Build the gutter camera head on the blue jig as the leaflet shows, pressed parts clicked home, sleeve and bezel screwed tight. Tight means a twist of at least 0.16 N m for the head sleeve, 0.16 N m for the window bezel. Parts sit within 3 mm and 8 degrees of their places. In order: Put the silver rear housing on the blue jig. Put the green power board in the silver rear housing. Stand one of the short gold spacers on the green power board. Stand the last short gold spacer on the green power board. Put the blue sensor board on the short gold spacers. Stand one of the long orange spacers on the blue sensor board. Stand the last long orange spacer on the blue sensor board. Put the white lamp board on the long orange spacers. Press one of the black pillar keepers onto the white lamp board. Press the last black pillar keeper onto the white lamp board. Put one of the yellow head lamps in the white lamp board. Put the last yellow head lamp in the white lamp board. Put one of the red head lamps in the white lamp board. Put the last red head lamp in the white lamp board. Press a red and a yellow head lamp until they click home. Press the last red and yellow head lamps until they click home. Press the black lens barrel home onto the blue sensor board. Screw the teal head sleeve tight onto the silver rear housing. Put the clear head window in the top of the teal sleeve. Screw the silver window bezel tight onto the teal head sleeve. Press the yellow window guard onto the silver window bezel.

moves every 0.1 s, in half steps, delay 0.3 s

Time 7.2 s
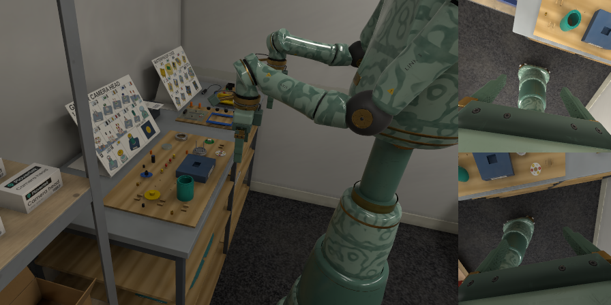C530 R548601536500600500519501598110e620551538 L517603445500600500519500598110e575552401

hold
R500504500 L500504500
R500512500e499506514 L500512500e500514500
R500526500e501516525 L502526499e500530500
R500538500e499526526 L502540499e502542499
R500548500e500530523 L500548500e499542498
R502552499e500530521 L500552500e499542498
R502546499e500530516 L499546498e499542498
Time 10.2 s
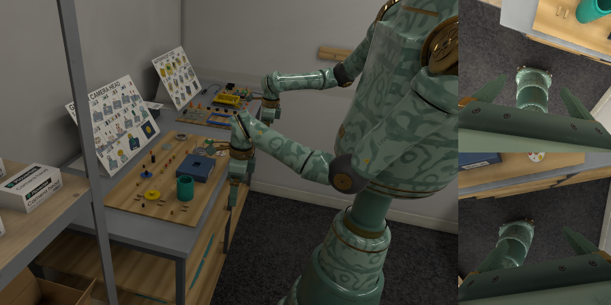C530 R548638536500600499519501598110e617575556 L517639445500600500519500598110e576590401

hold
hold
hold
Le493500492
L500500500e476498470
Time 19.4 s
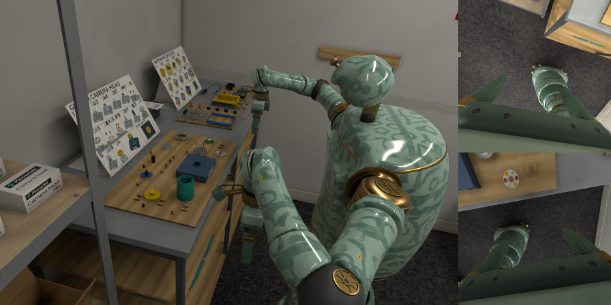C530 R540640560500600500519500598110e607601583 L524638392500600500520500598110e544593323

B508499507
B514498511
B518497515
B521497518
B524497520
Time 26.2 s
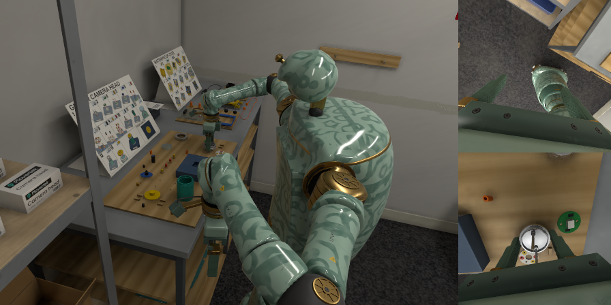C530 R492669565500600500510500599059e559600589 L503638382500600500499500600110e536593319

hold
hold
hold
R499498498
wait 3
R503486501
R502470499
R498446492500494500500
R496430481500484500500
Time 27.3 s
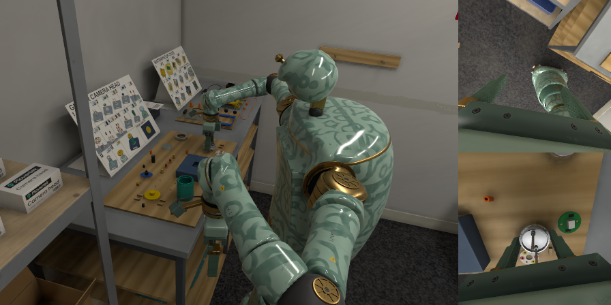C530 R492669564500600500510500599059e559600589 L503638382500600500499500600110e536593319

R492436463500466500500
R486454444500448500500
R484476436500438500500
R483490434499436498500
R484496433499438498500
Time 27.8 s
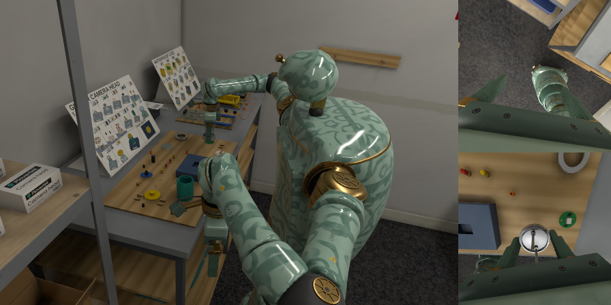C530 R491655559500600500492500600059e558599589 L503638382500600500499500600110e536593319

R483498431500438500500
R483498431500436500500e443516482
R484498433500436500500
R484498433498438501500
R484498433498438501500
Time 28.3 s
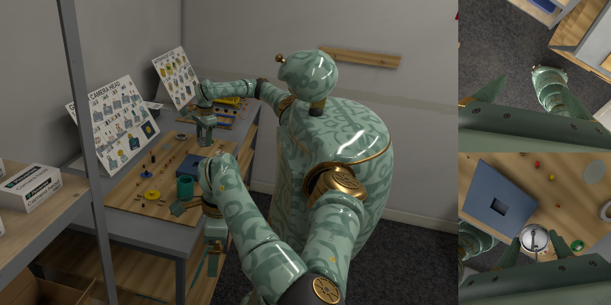C530 R486653541500600500438500579059e544605586 L503638382500600500499500600110e536593319

R485498435500440500500
R488500443500446500500
R491512461500464500500
R496522481498482501500
R500518493
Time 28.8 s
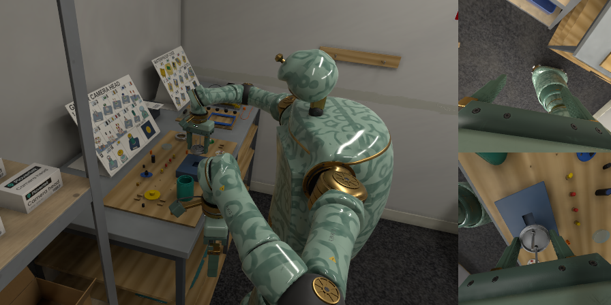C530 R482652523500600500405500532059e529610579 L503638382500600500499500600110e536593319

hold
hold
R501498502
R501498502502500499500
hold
hold
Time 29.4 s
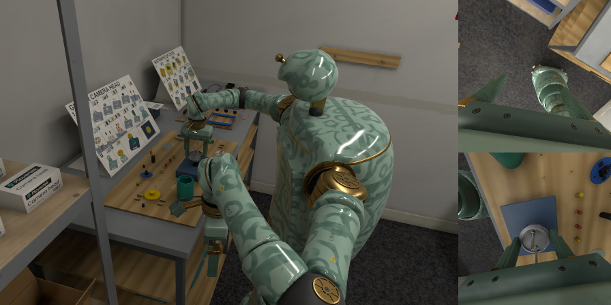C530 R481656519500600500402500520059e525613576 L503638382500600500499500600110e536593319

hold
R502500499
R502504499
R502506499
R503508501
R504508500
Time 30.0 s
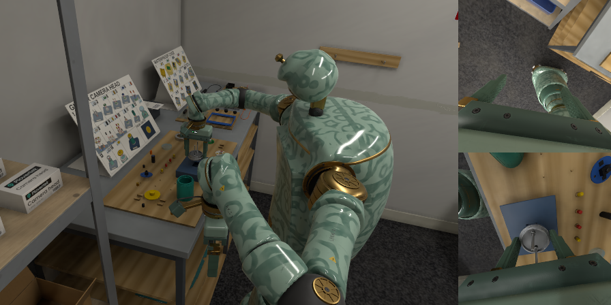C530 R481656519500600500402500520059e525613576 L503638382500600500499500600110e536593319

R504508500498498501500
R503508498
R503510498
R502510499
R502508499
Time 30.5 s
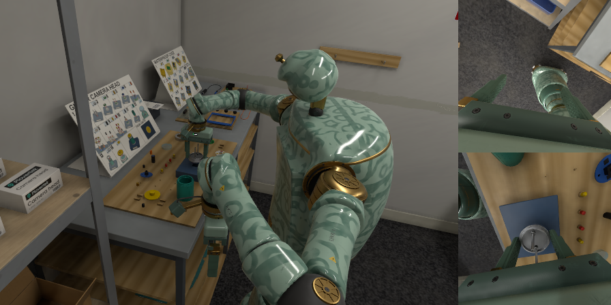C530 R482658519500600500402500519059e525614576 L503638382500600500499500600110e536593319

R502508499
R503508501
R503510501
R500510500
R500510500
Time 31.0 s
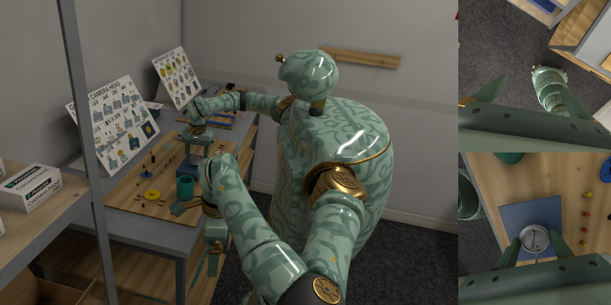C530 R482661519500600499402500519059e526616576 L503638382500600500499500600110e536593319

R500508500
R502506499
hold
R502500499500500500510
R500500500500500500509
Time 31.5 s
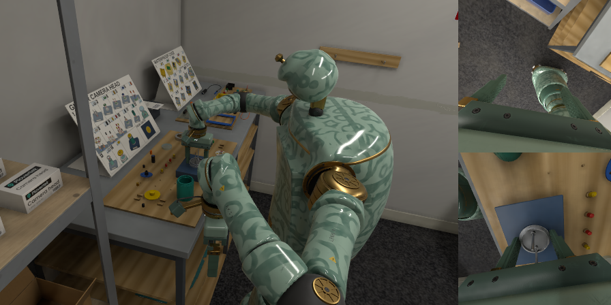C530 R482664519500600499402500519059e527617576 L503638382500600500499500600110e536593319

hold
hold
hold
hold
R503484501
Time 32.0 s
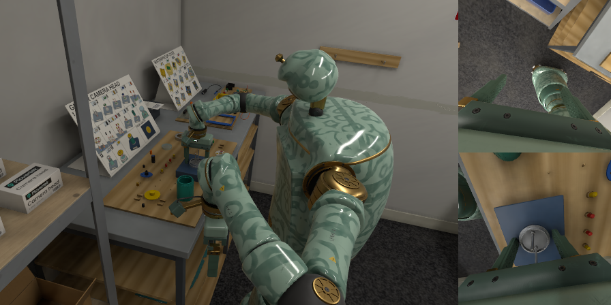C530 R482665519500600500402500519068e526618576 L503638382500600500499500600110e536593319

R503466501
R500438500
R500416504500500500496
R503416526
R509434552500498500493
R514476580
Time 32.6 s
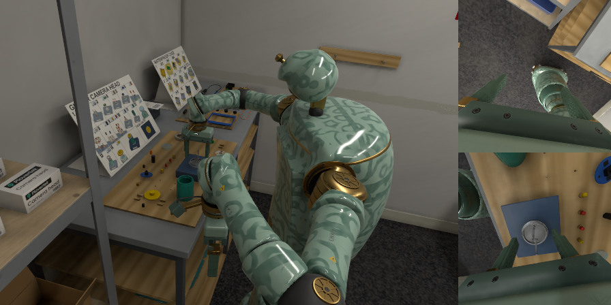C530 R482655519500600500402500519068e526614576 L503638382500600500499500600110e536593319

R518514598501496497493
R518534607501496497500
R518536607500496500493
R517536606501496502500
R517534606503496501494
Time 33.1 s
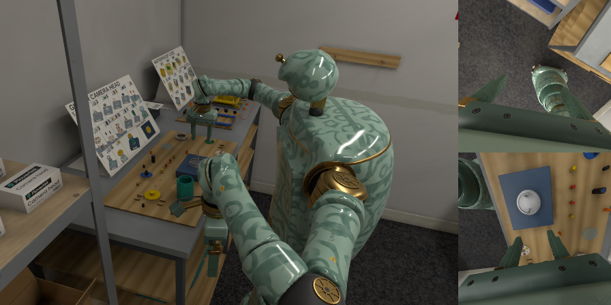C530 R485647538500600500401500517051e537606583 L503638382500600500499500600110e536593319

R517534606502496499500
R519534605500496500494
R518534603501496502500
R517534594
R511534563502498499500
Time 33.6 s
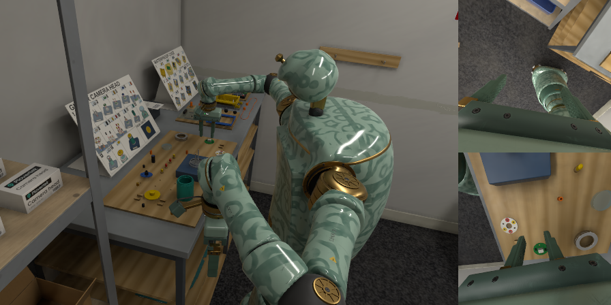C530 R489657566501600500401501514031e557600589 L503638382500600500499500600110e536593319

R506534531
R502522511
hold
hold
hold
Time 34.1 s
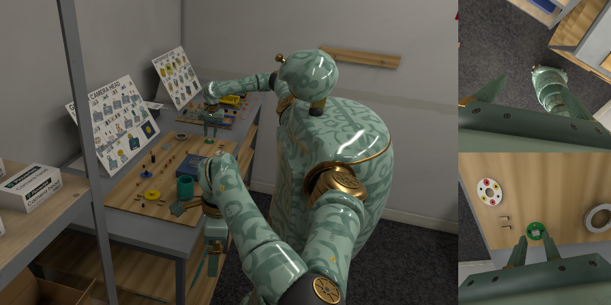C530 R492666583501600500401501512032e563596589 L503638382500600500499500600110e536593319

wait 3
R499508498499498503500
R495516499
R497522499
R499524498
R500516500
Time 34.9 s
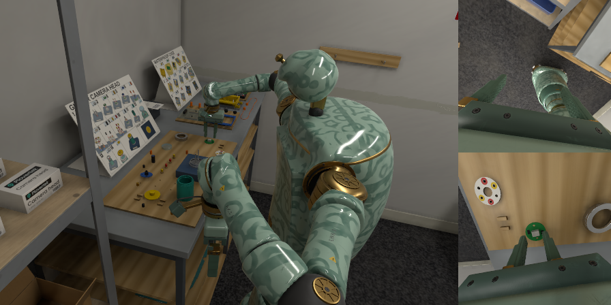C530 R492667583500600500401500511032e563596589 L503638382500600500499500600110e536593319

hold
hold
R502498499500500500478
hold
hold
hold
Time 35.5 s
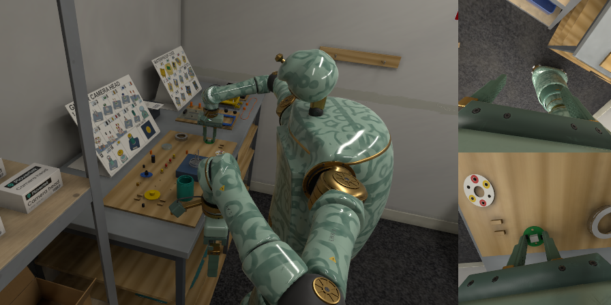C530 R491672583500600500401500511032e561598589 L503638382500600500499500600110e536593319

hold
hold
R500486500
R499470494
R496454470500502500500
R492446442
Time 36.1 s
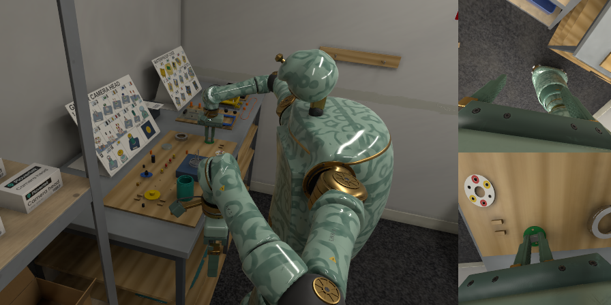C530 R491671583500600500401500511015e562598589 L503638382500600500499500600110e536593319

R489448416500504500500
R485456402499506498500
R486460395499508498500
R485460393499508498500
R486460395500506500500
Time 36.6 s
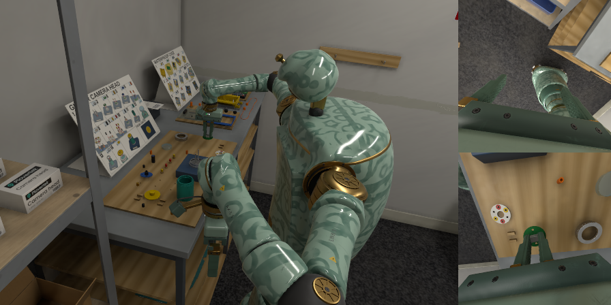C530 R489659569499600500401499513015e560598589 L503638382500600500499500600110e536593319

R486460395500506500500
R485462393500506500500e414516471
R483462394499506498500
R485468398497508499500
R488480408498508501500
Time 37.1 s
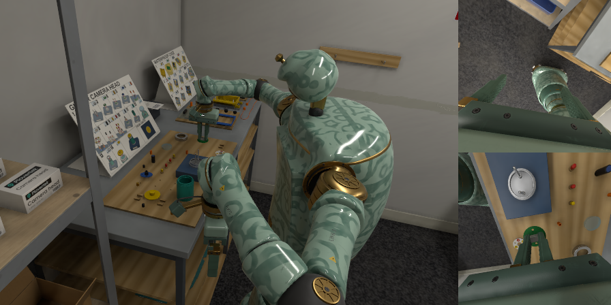C530 R485648541500600501402500519015e544606586 L503638382500600500499500600110e536593319

R493504440
R497524474
R501524495
hold
hold
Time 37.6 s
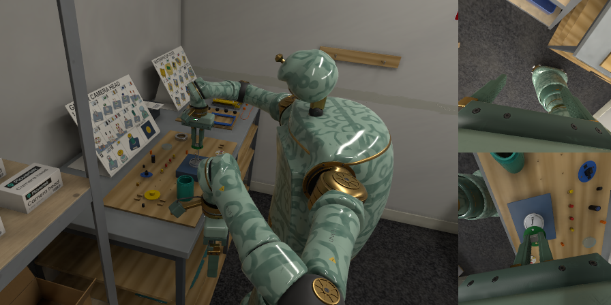C530 R482645519500600501403500524015e524607577 L502638382500600500499500600110e536593319

hold
hold
hold
hold
hold
R500502500
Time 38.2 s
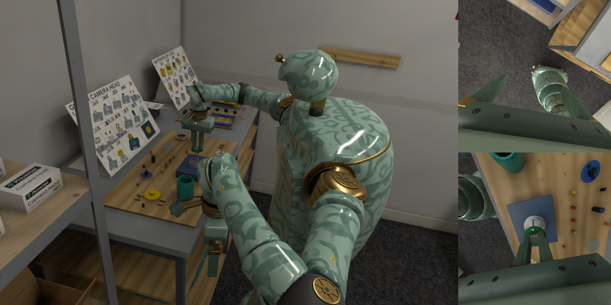C530 R482647519500600500403500524015e524609576 L503638382500600500499500600110e536593319

R500504500499502498500
R500506500
R500508500500502500500
R502508499
R502508499
hold
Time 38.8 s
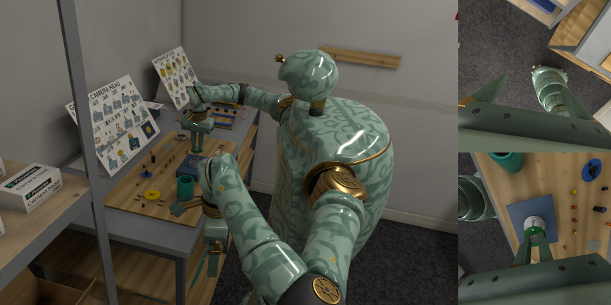C530 R482648519501600500403501525015e524609576 L503638382500600500499500600110e536593319

hold
hold
R500510500
R500524500
R502538499
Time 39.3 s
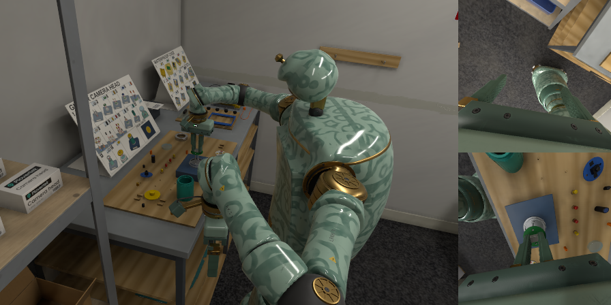C530 R482649519500600500403500525015e524610576 L503638382500600500499500600110e536593319

R502542499
R501534502
R501522502
R502510499
R502502499500500500510
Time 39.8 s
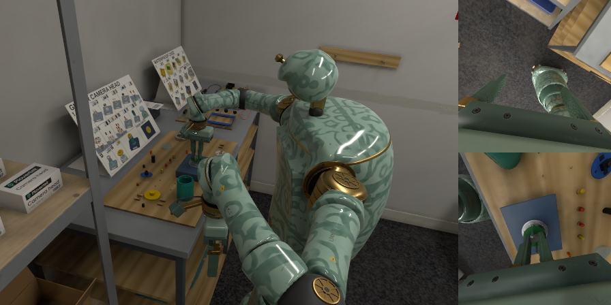C530 R482658519501600500403501525015e525614576 L503638382500600500499500600110e536593319

R500500500500500500509
R500500500
hold
hold
hold
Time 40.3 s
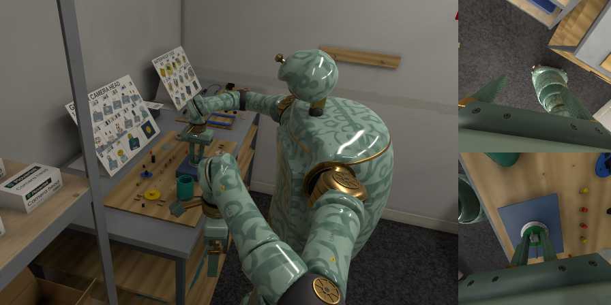C530 R482660519500600500403500525024e526615576 L503638382500600500499500600110e536593319

R500488500
R500472500
R500446500
R496430498
R474436483
R449458467
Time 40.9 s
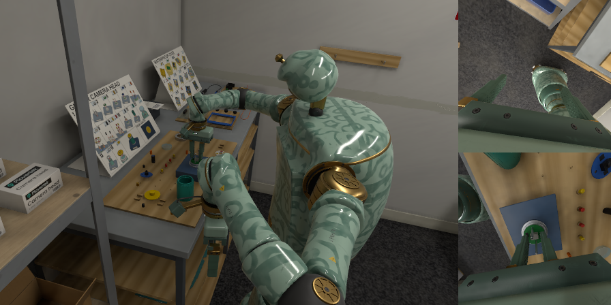C530 R482656519500600500403500526024e525614576 L503638382500600500499500600110e536593319

R428494456e434510446
R421522451500502500500e436528438
R418536450e443536434
R417536449
R419538448
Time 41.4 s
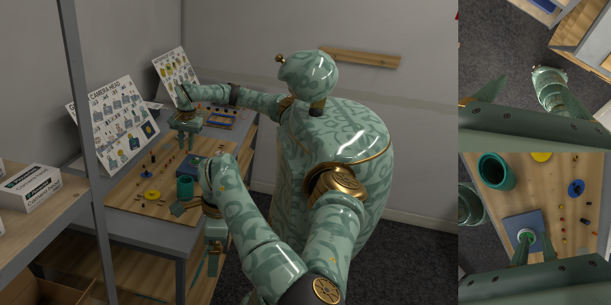C530 R470646512501600500403501526024e514608569 L503638382500600500499500600110e536593319

R417540449
R418540450499502503500
R420538449
R424536452
R431536457
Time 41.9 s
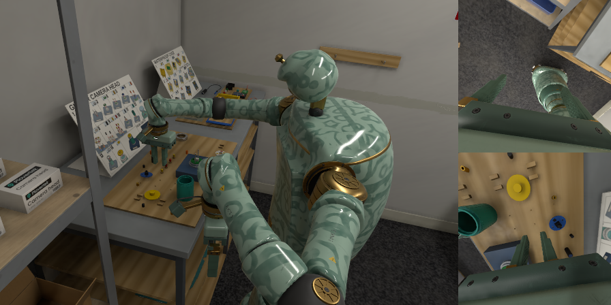C530 R448656498502600500404501526024e500616549 L502638382500600500499500600110e536593319

R453536471
R479534487
R495522499
R498508501501502502500
hold
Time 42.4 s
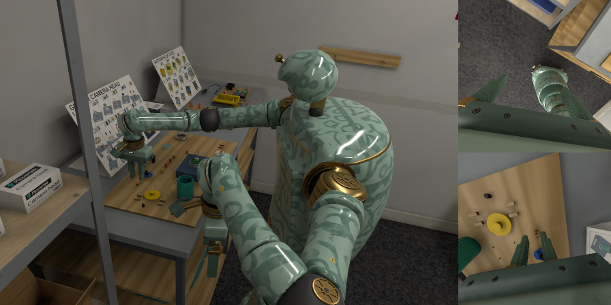C530 R431665488501600500404501527024e492619527 L502638382500600500499500600110e536593319

R500500500
hold
hold
hold
R503500501
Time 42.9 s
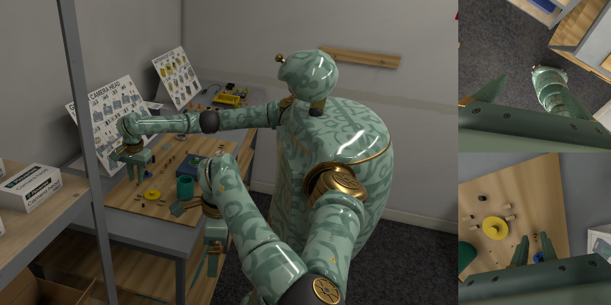C530 R431667488500600500404500528024e492621525 L503638382500600500499500600110e536593319

hold
hold
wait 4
R501506502
R501514502
R500522500
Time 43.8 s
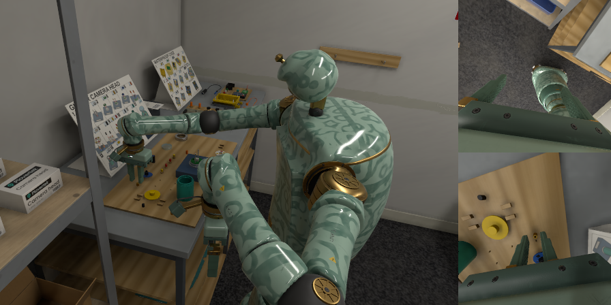C530 R431667488500600500404500528024e492621526 L503638382500600500499500600110e536593319

R502522499
R502514499
hold
hold
R501498502501498502482
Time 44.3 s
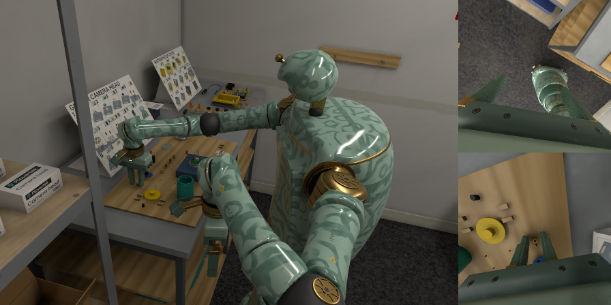C530 R431671488501600500404500528024e493623525 L502638382500600500499500600110e536593319

hold
R501500502500500500500
hold
hold
hold
R500488500
